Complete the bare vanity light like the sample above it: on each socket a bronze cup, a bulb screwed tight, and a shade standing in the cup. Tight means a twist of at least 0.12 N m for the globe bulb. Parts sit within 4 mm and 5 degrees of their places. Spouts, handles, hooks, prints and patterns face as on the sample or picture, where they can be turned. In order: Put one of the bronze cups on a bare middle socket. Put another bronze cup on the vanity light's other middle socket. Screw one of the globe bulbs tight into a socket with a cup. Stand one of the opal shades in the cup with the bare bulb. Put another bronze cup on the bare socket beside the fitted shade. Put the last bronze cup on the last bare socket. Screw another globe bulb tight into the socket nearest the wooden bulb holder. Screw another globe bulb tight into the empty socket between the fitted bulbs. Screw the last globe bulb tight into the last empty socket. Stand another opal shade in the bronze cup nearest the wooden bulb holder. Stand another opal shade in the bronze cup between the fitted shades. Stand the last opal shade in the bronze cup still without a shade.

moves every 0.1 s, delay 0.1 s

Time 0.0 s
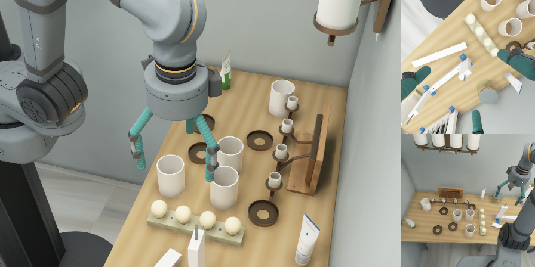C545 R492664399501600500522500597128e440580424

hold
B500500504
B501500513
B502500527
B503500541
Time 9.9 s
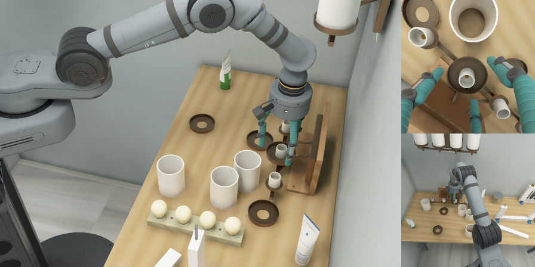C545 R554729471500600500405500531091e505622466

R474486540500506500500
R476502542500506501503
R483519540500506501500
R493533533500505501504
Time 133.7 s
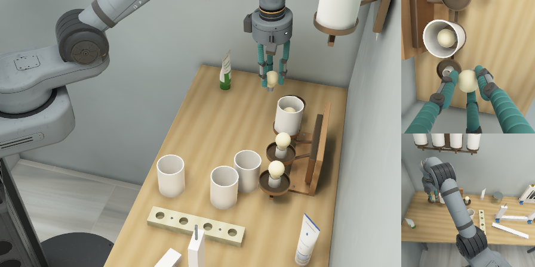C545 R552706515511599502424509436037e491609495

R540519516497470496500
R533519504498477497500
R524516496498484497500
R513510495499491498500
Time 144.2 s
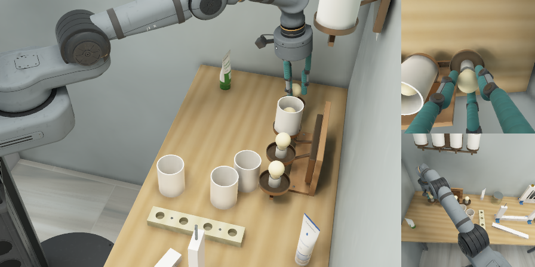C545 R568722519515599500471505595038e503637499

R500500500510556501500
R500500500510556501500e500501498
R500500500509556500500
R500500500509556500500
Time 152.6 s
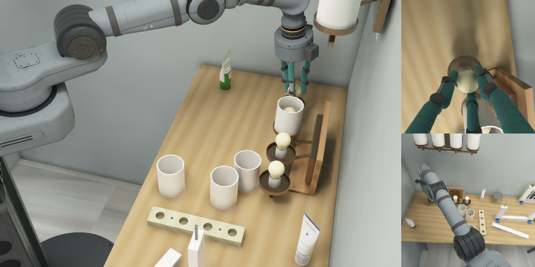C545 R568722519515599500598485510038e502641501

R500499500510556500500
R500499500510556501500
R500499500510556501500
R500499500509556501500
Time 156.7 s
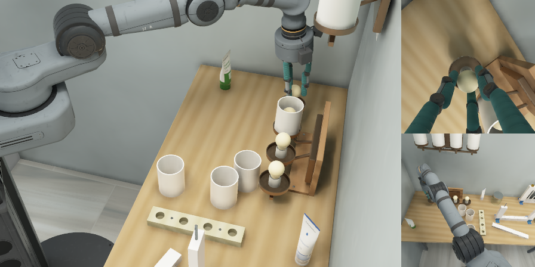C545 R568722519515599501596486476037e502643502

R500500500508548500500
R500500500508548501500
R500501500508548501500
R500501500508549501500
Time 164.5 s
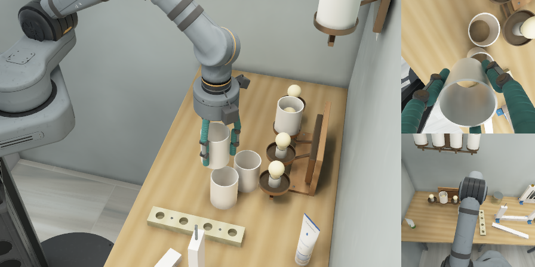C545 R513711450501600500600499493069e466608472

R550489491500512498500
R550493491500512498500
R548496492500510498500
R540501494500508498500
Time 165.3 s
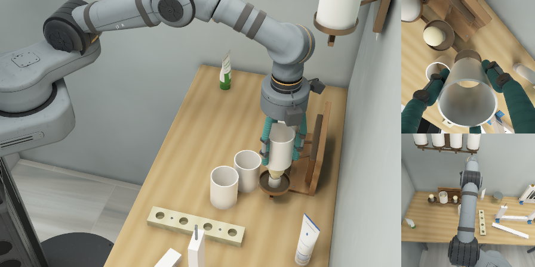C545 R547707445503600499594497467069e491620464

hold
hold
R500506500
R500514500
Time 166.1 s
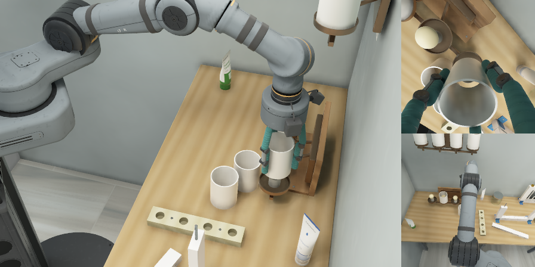C545 R547716445502600499594498467069e493625464

R500519500500500501500
R499513500
R500510500
R500510500
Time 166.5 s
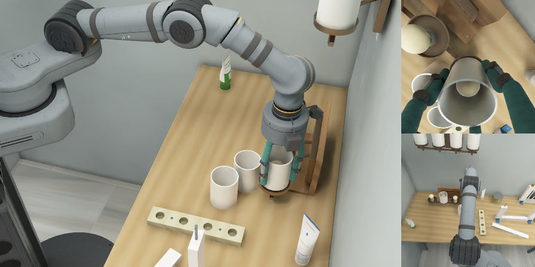C545 R548726445500600500594500467068e496631463

R500506500
R500502500
hold
hold
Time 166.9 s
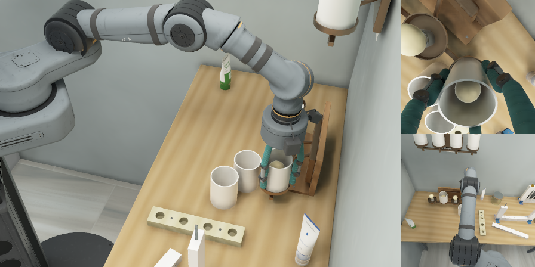C545 R548728445500600500594500467069e496633462

R500502500500500500512
hold
hold
R500501500
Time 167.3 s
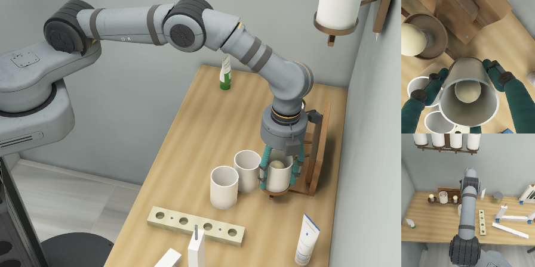C545 R548729445500600500594500467076e496633462

hold
hold
R500497500
R500489500
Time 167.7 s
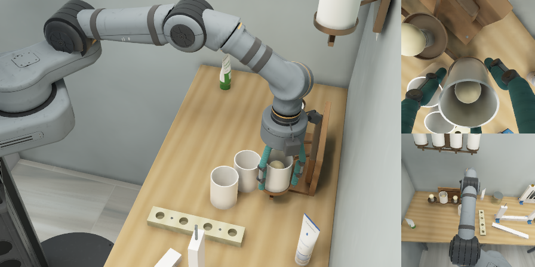C545 R548729445500600500594500467081e496633462

R500478500500500499500
R500465500499500497500e488479506
R499456500499500496500e484473507
R497451501499499495500e482469507
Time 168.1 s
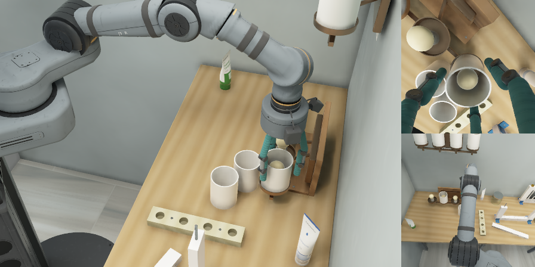C545 R548718445504600499594496467081e493628463

R490453500499497497500e480470507
R475464501500496500500e475471507
R462477502500496503503
R453495502501495505500
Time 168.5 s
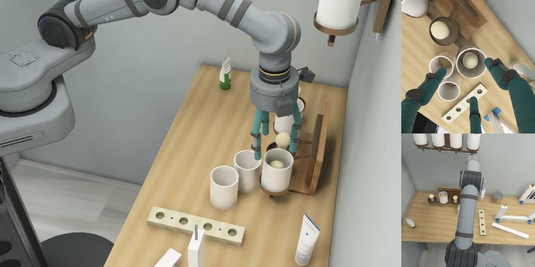C545 R540700445508600499595492471081e483614467

R451510502501494506503
R455525501501494505500
R464534502500495504500
R476542502500495503500
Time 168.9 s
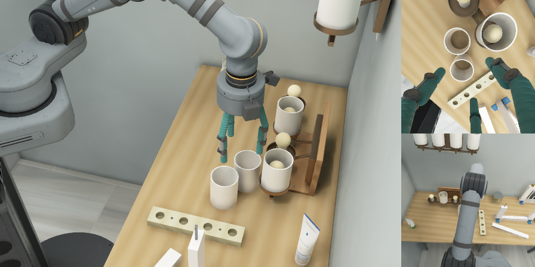C545 R521706445502600500598498479085e472608469

R487542501500496502500
R495534500500497501500
R499523500500498500500
R500511500
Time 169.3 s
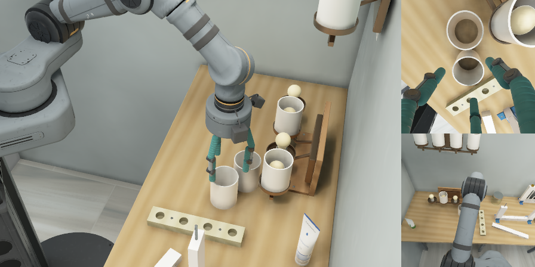C545 R516721446500600500599500484085e472614467

hold
hold
R500508500
R500517500
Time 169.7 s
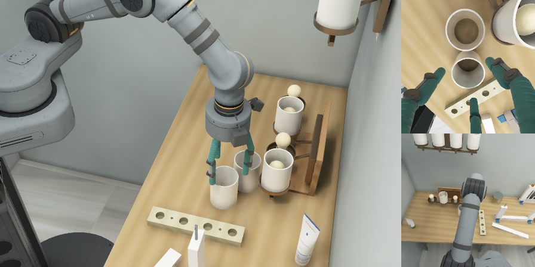C545 R516723446500600500599500485085e473616467

R500528500
R500534500e505525496
R500536500
R500531500500500499491
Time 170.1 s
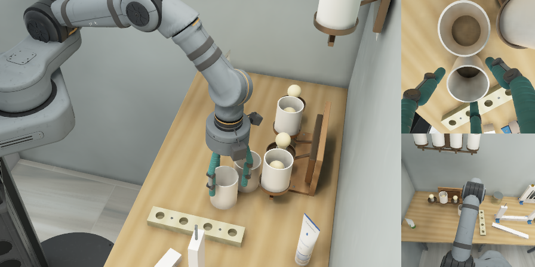C545 R516736446499600500599501485085e476623466

R500524500
R500516500
R500508500
hold
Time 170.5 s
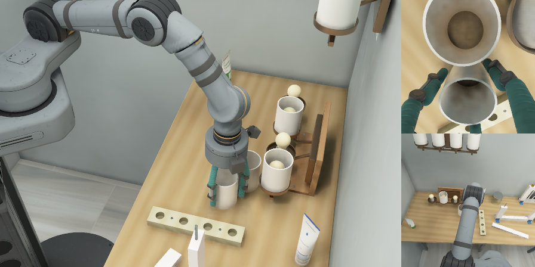C545 R516745445500600500599500485076e478631464

hold
R500500500500500500489
hold
hold
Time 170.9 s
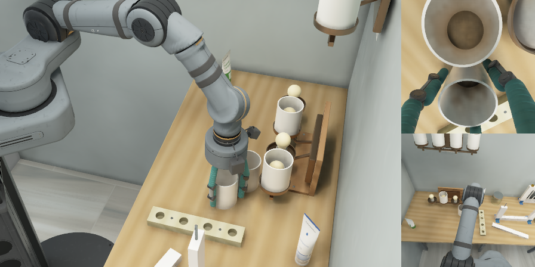C545 R516745445500600500599500485072e478631464

hold
hold
hold
R500498500
R500490500
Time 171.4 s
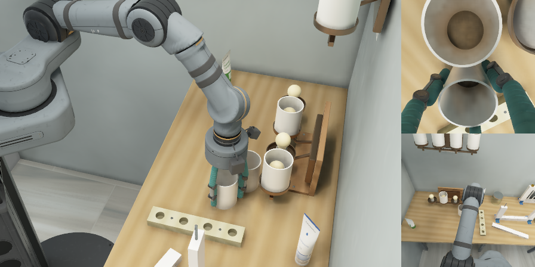C545 R516745446500600500599500485069e478631464

R500479500500499500500
R500464500500495500500
R500454500500490500500
R502451502500485500500
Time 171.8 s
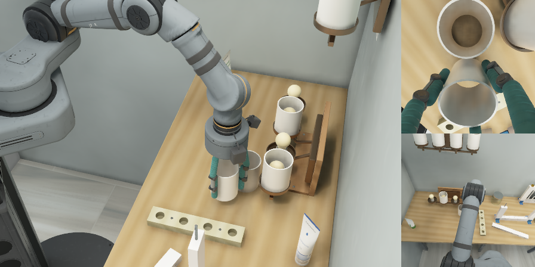C545 R516734446501600500599499490069e476625465

R504455505500483500500
R511462512500482500500
R517470519500482500500
R522476523500481500500
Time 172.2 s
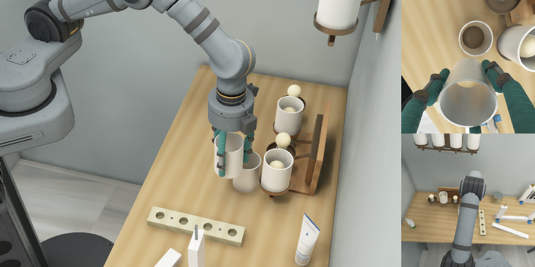C545 R519716449501600500599499515069e472613469

R525481524500482500500
R527484524500482499500
R529487524500482499500
R532489524500482499500e516507511
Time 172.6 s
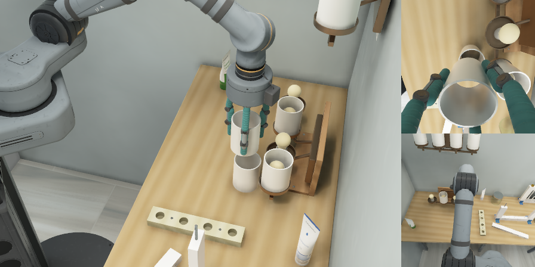C545 R530708460502600500591499541069e477610475

R535492522500482499500e519512509
R539496518500482499500
R541500513500483498500
R535504506500487498500
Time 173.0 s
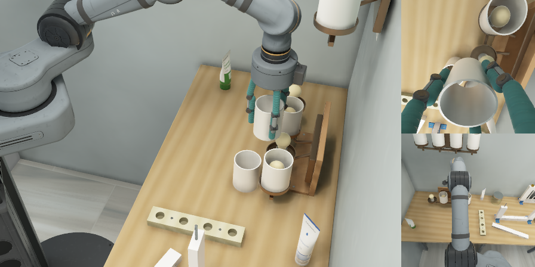C545 R545705469502600499577499564069e486615479

R525505501500492499500
R513503499500496499500
R505500499
hold
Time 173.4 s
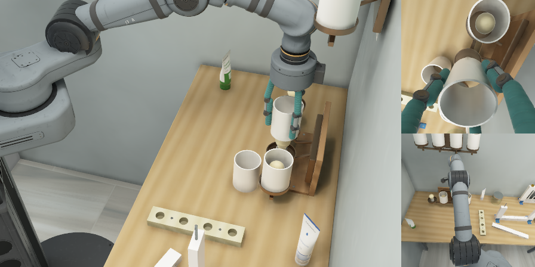C545 R554707470503600499569499572069e495621477

hold
R500508500
R500517500500500501500
R499527500
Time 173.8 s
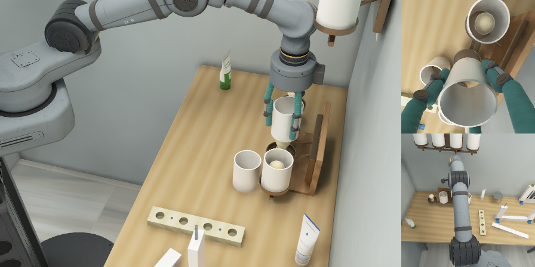C545 R554709470503600499569498572069e495622477

R500532500501500501500
R500531500501500502500
R501524499
R500517500
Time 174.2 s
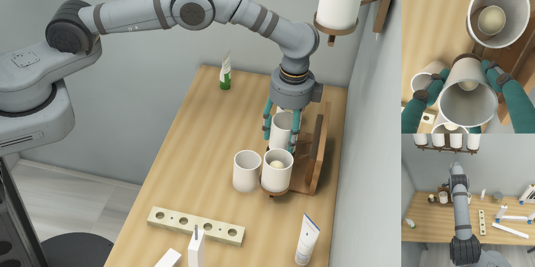C545 R554722470500600500569500572069e498629476

R500512500
R499510500
R500509499
R500505500
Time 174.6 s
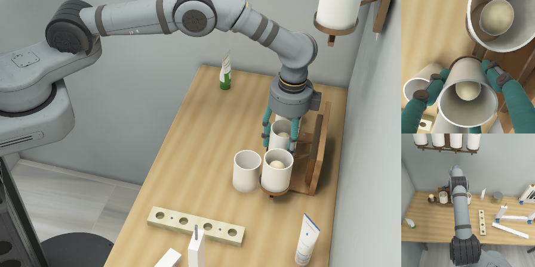C545 R554728470501600500569500572069e499633476

hold
hold
R500502499500500500512
hold
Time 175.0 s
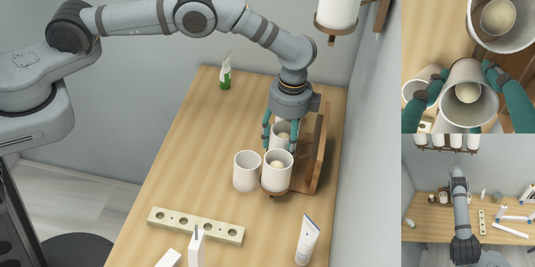C545 R555729470501600500569499572069e499634476

R500501500500500501500
hold
hold
hold
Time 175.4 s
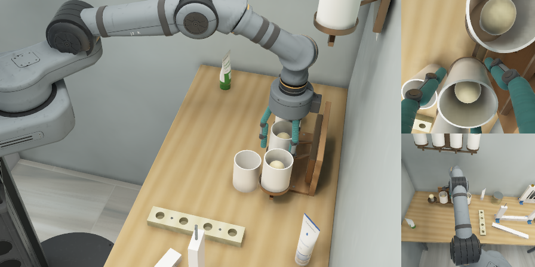C545 R555729470500600500569500572081e500634476

R500494500
R500484500500500499500
R500471500500500498500
R500458500500500496500
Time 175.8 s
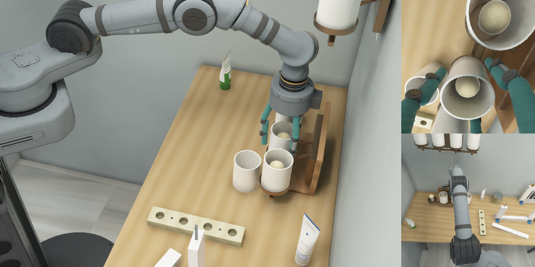C545 R555724470501600500569499572081e499632476

R498449499499504495500e480468506
R493446497500512494500e474467506
R482456493501520496503
R467472486502526498500
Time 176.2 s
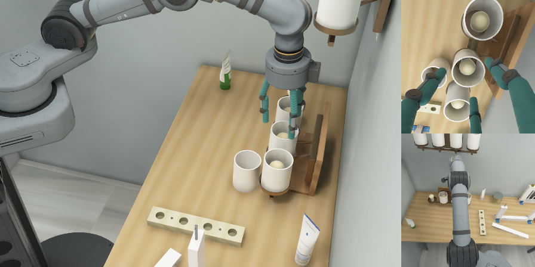C545 R553703469510600500577493564081e491619478

R458494482502530500504
R456515482502531500500
R464533486503530500500
R477545491503528498500
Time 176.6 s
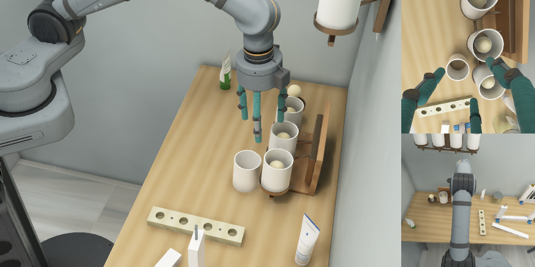C545 R536703461511599499596489525085e476610478

R489545495502523498500
R495535499501516498503
R499521500500508499500
R500509500500503500500
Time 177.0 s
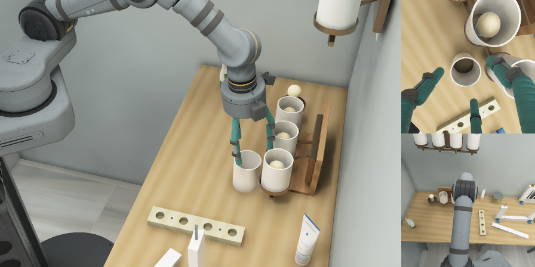C545 R531720460514599499599486495088e473616476

hold
hold
hold
R500507501
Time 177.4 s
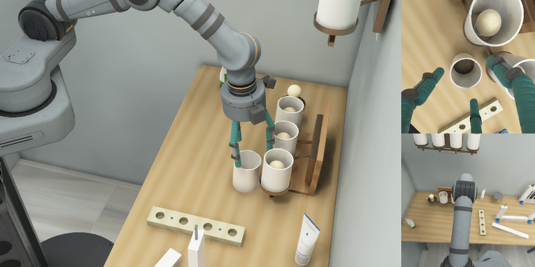C545 R531721459514599499599486493088e473617476

R500514501
R500520501
R500520500
R500518500
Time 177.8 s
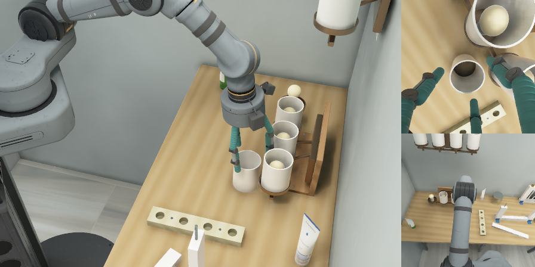C545 R531727460514599499599486493088e475620476

R500513500e499511499
R500507500
hold
hold
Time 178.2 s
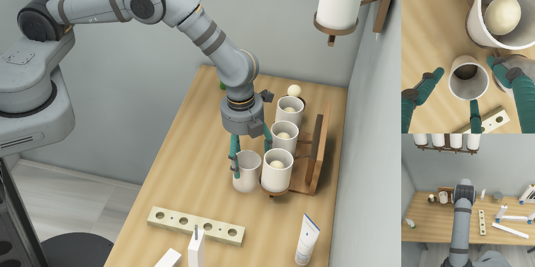C545 R531732460514599499599486493088e475625476

R500501500500500500478
R500501500
R500500500
hold
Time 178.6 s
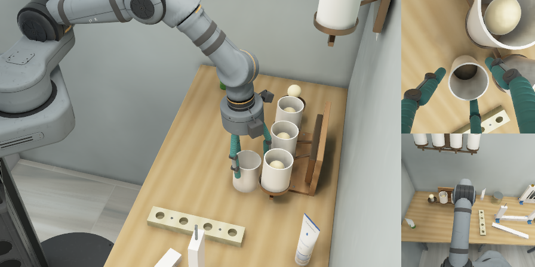C545 R531732460514599499599486493079e475625476

hold
hold
hold
hold
R500495500
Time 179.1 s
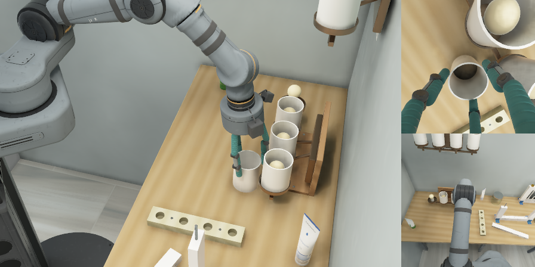C545 R531732460514599499599486493070e475625476

R500485500
R500471502
R500458505
R499453514500499499500
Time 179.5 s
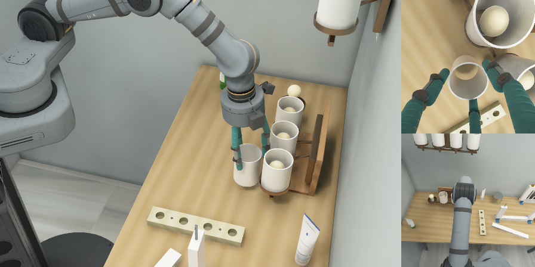C545 R531723460514599499599486493070e474621476

R498457527
R499463539500498500500
R501469546
R503474548500498500500
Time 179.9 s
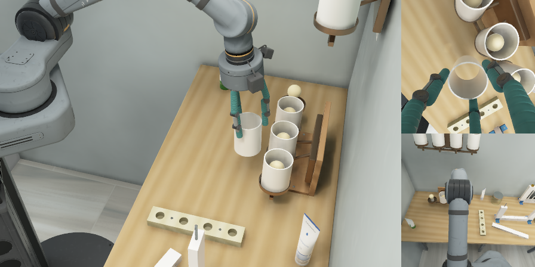C545 R531706473515599499599485496070e468610484

R505478549
R508481550500498499500
R513483551
R518486549500498499500
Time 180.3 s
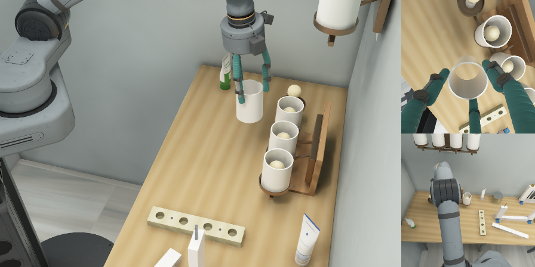C545 R533697494516599499599484498070e465606495

R525489546
R533492541501498499500
R541495535501498498500
R547499526
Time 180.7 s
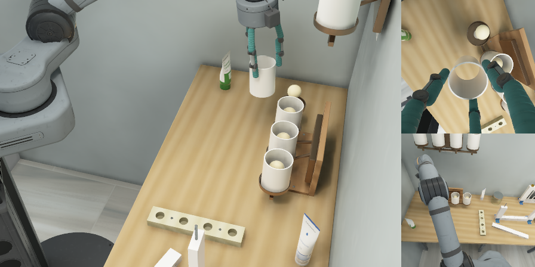C545 R544692514516599499599484500070e473610504

R551502515501499498500
R547504506e545538492
R537504500502498498500
R522502498
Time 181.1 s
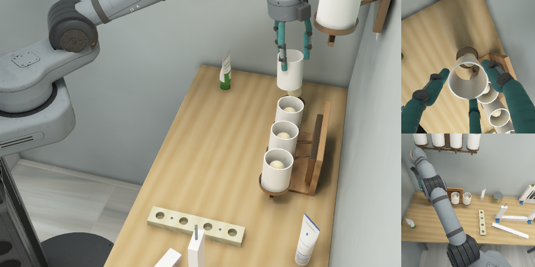C545 R564693520517599499599483501070e492624505

R509499499501499499500
R502499500
hold
hold
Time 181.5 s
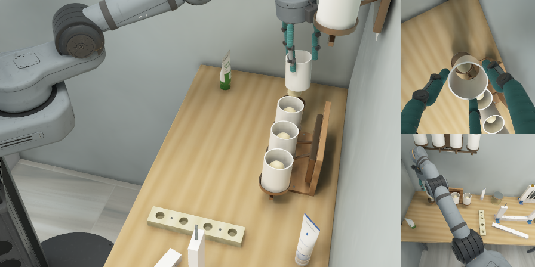C545 R567693519518598500598482502070e498629502

hold
hold
R500499499
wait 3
R499503502
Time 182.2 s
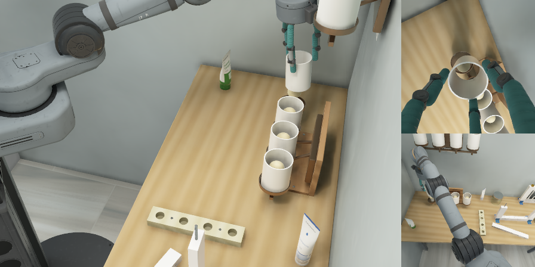C545 R567693519518598500598482502070e498629502

R497508504501500501500
R497511504
R499513501502500501500
R501519499502500502500
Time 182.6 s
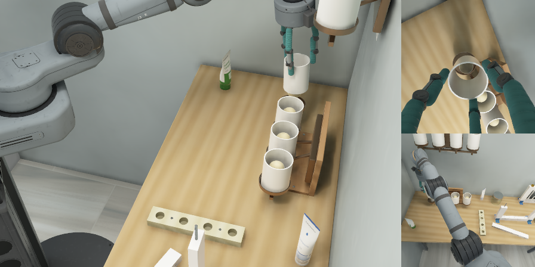C545 R567697520517599502599483502070e498630502

R502524497503500502500
R503526498503500503500
R502524499503500502500
R501518499502500502500
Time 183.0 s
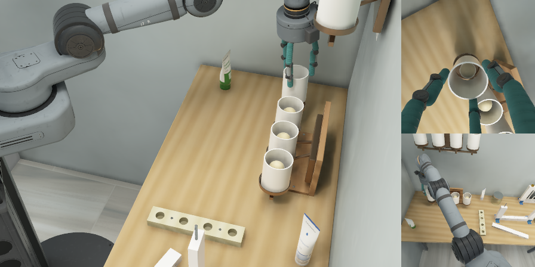C545 R567707520513599505599487502070e501635500

R501512499
R501510499
R501509499
R500506500
